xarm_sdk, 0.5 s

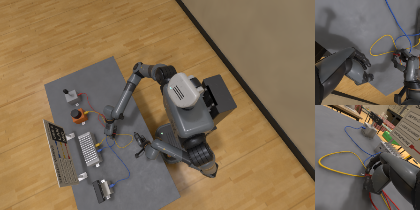R 523 -118 21, -4 12 -99, 63 77 7, 0, tips 17 33 108, 25 54 110, 6 44 66, -13 41 58. L 359 -41 102, 31 -94 -11, -2 -12 99, 22, tips 17 -28 123, 25 -66 125, 6 -66 125, -13 -41 66. Base. Camera 244 238 1287, -8 -35 -93, -95 31 -4
right.set_servo_cartesian([523.1, -118.1, 21.1, 176.1, -6.2, 141.2])
right.set_gripper_position(1)
right.move_thumb(17.0, 32.6, 107.9)
right.move_index(24.6, 54.3, 109.7)
right.move_middle(5.6, 44.2, 65.6)
right.move_ring(-13.4, 41.3, 57.6)
left.set_servo_cartesian([359.5, -40.8, 102.0, 96.4, -3.3, 17.8])
left.set_gripper_position(193)
left.move_thumb(17.0, -27.6, 123.3)
left.move_index(25.2, -66.0, 124.5)
left.move_middle(5.6, -65.8, 124.7)
left.move_ring(-13.1, -40.5, 66.3)
base.move(0.0, 0.0, 0.0)

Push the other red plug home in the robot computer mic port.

right.set_servo_cartesian([497.0, -97.9, 46.5, 176.1, -6.2, 141.2])
right.set_gripper_position(0)
right.move_thumb(18.3, 43.4, 102.8)
right.move_index(23.6, 44.4, 102.8)
right.move_middle(5.6, 44.2, 63.3)
right.move_ring(-13.2, 41.3, 57.4)
left.set_servo_cartesian([359.6, -40.8, 102.0, 96.4, -3.3, 17.9])
left.set_gripper_position(194)
left.move_thumb(16.8, -27.5, 123.3)
left.move_index(25.3, -66.1, 124.6)
left.move_middle(5.6, -66.2, 124.8)
left.move_ring(-13.5, -40.6, 65.9)
